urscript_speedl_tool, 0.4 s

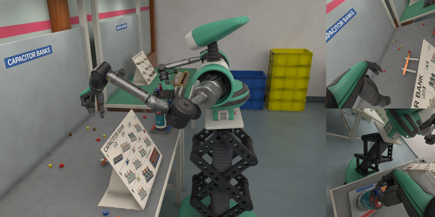R 32 644 1848, -1 100 0, 42 0 -91, 3, tips 7 33 125, 24 57 126, 6 45 70, -10 42 62, -21 41 56. L -291 439 1133, 0 100 1, 65 1 -76, 73, tips 15 -3 125, 24 -91 126, 6 -91 125, -10 -40 66, -21 -39 59. Base. Camera 784, -1 36 93, 100 3 0

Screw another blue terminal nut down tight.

speedl(in_tool([0.000, 0.000, 0.000, 0.00, 0.00, 0.00]), a=5) # right
rq_move(255) # right
set_thumb([0.011, 0.003, -0.005]) # right
set_index([-0.009, 0.001, -0.001]) # right
set_middle([0.000, 0.000, 0.000]) # right
set_ring([0.000, 0.000, 0.000]) # right
set_little([0.000, 0.000, 0.000]) # right
speedl(in_tool([0.000, 0.000, 0.000, 0.00, 0.00, 0.00]), a=5) # left
rq_move(62) # left
set_thumb([0.000, 0.000, 0.000]) # left
set_index([0.000, 0.000, 0.000]) # left
set_middle([0.000, 0.000, 0.000]) # left
set_ring([0.000, 0.000, 0.000]) # left
set_little([0.000, 0.000, 0.000]) # left
set_base([0.000, 0.000, 0.000])
